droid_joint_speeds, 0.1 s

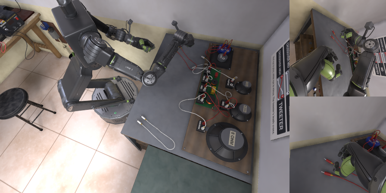R joints 43 38 -24 87 52 -70 32, 604 -254 56, 4 40 -91, 100 -9 0, 10, tips 17 29 106, 17 65 108, 7 43 74, -10 40 66, -22 39 59. L joints 35 -4 -72 115 -7 -74 153, 359 -242 132, 20 -97 -11, -83 -23 51, 4, tips 17 -33 107, 18 -61 108, 7 -43 74, -10 -40 66, -21 -40 59. Torso joints 302. Base. Camera 21 -845 807, 16 44 -88, 86 -50 -9

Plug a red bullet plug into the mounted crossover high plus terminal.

[0.00, 0.00, 0.00, 0.00, 0.00, 0.00, 0.00, 0.89, 0.000, 0.000, 0.000, 0.000, 0.000, 0.000, 0.000, 0.000, 0.000, 0.000, 0.000, 0.000, 0.000, 0.000, 0.000, 0.00, 0.00, 0.00, 0.00, 0.00, 0.00, 0.00, 0.96, 0.000, 0.000, 0.000, 0.000, 0.000, 0.000, 0.000, 0.000, 0.000, 0.000, 0.000, 0.000, 0.000, 0.000, 0.000, 0.000, 0.000, 0.000, 0.00]
